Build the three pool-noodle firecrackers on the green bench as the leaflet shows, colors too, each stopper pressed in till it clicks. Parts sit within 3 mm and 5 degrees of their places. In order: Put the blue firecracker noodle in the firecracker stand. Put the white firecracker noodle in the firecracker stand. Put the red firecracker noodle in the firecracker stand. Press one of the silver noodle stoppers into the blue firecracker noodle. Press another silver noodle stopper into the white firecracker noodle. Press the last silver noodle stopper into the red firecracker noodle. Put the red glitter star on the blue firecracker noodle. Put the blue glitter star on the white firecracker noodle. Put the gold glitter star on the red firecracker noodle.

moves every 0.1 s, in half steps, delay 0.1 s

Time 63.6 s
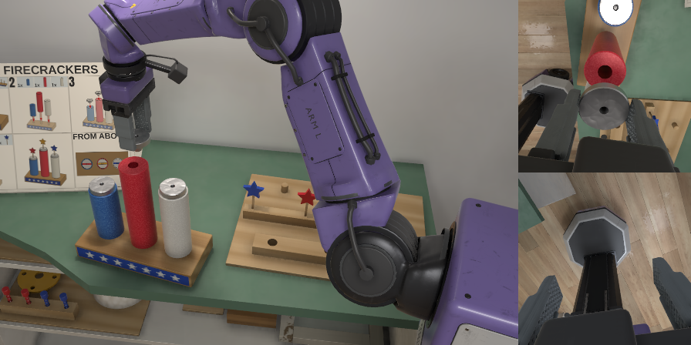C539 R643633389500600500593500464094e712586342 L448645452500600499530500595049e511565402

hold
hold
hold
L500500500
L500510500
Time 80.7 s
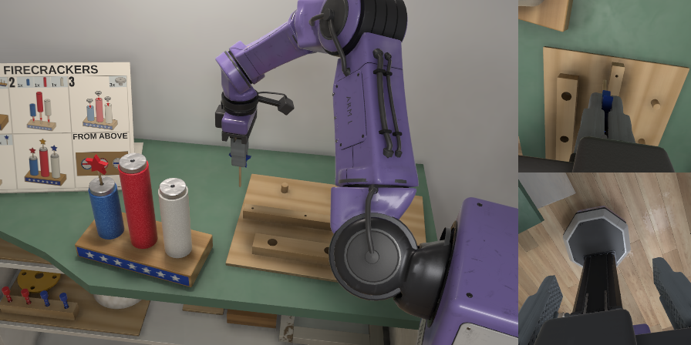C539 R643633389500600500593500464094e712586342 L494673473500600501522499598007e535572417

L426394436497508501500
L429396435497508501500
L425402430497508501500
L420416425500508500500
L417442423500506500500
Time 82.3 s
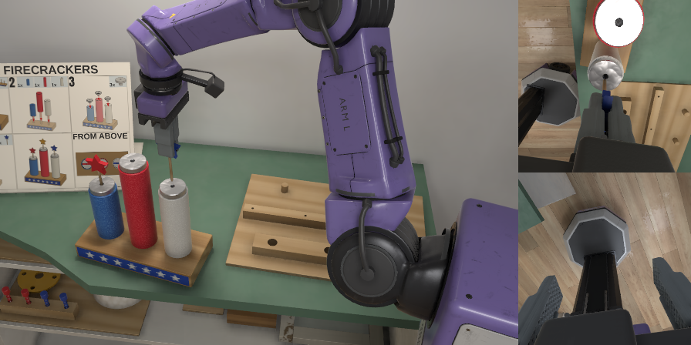C539 R643633389500600500593500464094e712586342 L464648446500600500531500595007e525559400

L503518502
L502520501498500503500
L500524500
L500528500
L501530498
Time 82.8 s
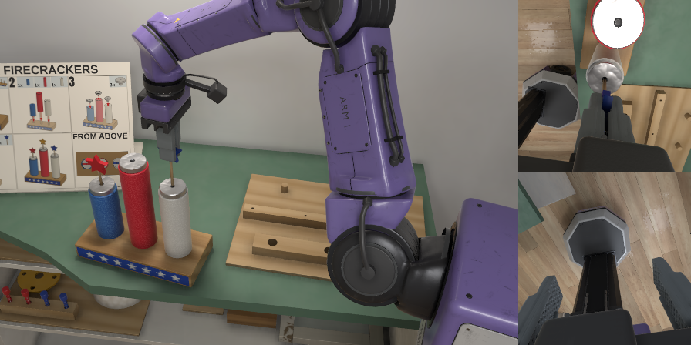C539 R643633389500600500593500464094e712586342 L465652447498600498531502595007e526560402

L501530498
L500526500
L500520500
L500512500
hold
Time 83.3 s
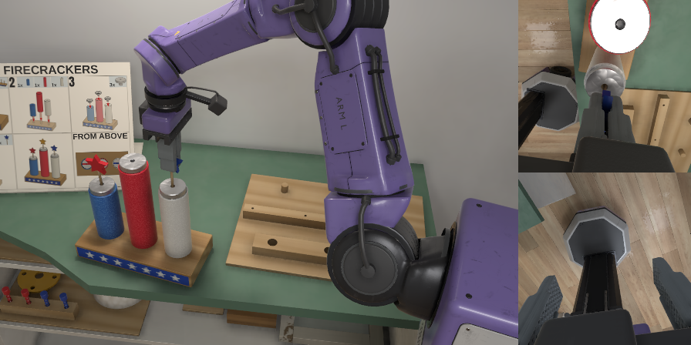C539 R643633389500600500593500464094e712586342 L465657447498600498531502595007e525562404

hold
hold
L500500500500500500523
hold
hold
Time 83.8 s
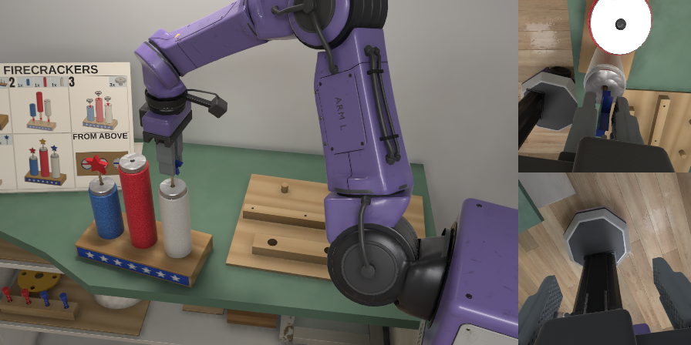C539 R643633389500600500593500464094e712586342 L465658447498600498531502595030e525562404

hold
L500496500
L500480500
L500460500
L503444499
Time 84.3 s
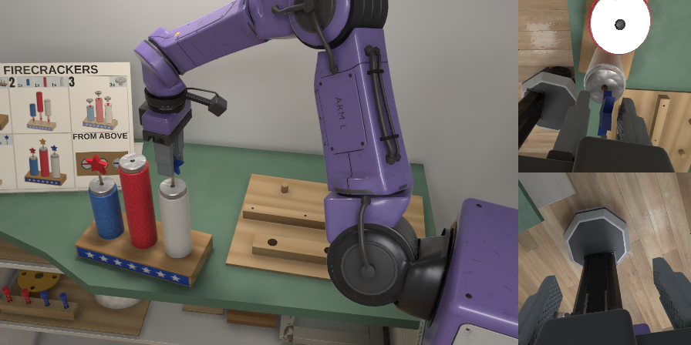C539 R643633389500600500593500464094e712586342 L465657447498600498531502595030e525562404

L507440499
L528452504500498500500
L552468509
L586488519501496498500
L611506523
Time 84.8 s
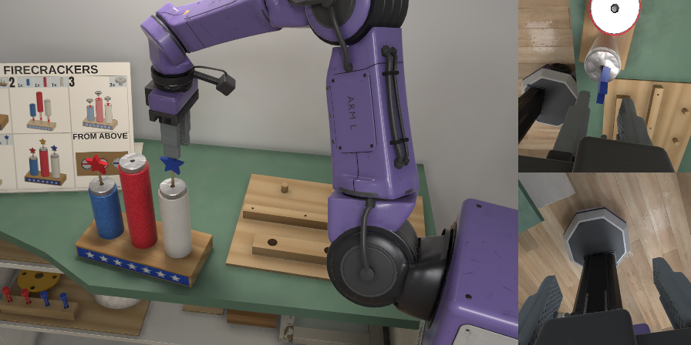C539 R643633389500600500593500464094e712586342 L470647448498600499530502595030e529558400

L624528528501496498500
L624546528498496499500
L622558527498494499500e570512514
L620564528e566516517
L622564527501494498500e564518513
